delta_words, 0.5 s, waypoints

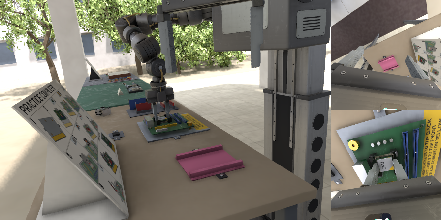R -46 293 963, 0 100 0, 96 0 27, 39. L 61 30 346, 0 100 0, -92 0 40, 110. Base. Camera 334, -3 26 96, 99 11 0

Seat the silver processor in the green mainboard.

R down 4 near 1 tipaway 0 close 10 L right 0 B500500500
